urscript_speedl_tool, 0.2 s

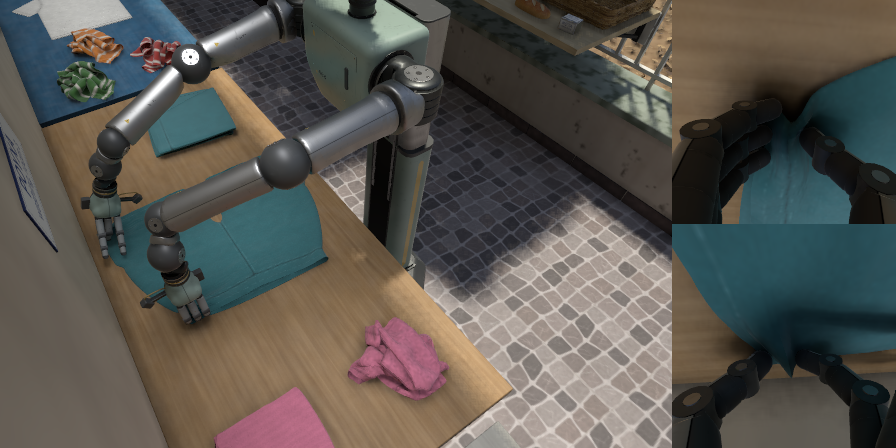R -670 1039 833, -31 93 -20, 55 0 -83, 18, tips 0 -19 145, 23 101 131, 0 17 146, -23 101 131. L -366 1038 585, 1 100 -1, -55 1 83, 21, tips 0 22 145, 23 -11 147, 0 -17 146, -23 -17 146. Base. Camera 1898, -1 77 64, 100 1 0

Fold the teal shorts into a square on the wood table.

speedl(in_tool([-0.001, 0.006, 0.000, 0.00, 0.00, 0.00]), a=5) # right
rq_move(236) # right
set_thumb([0.000, 0.011, 0.000]) # right
set_index([0.000, 0.000, 0.000]) # right
set_middle([0.000, -0.012, 0.002]) # right
set_ring([0.000, 0.000, 0.000]) # right
speedl(in_tool([-0.001, 0.007, 0.000, 0.00, 0.00, 0.00]), a=5) # left
rq_move(218) # left
set_thumb([0.000, 0.000, 0.000]) # left
set_index([0.000, 0.019, 0.000]) # left
set_middle([0.000, 0.013, 0.000]) # left
set_ring([0.000, 0.007, 0.000]) # left
set_base([0.000, 0.000, 0.00])
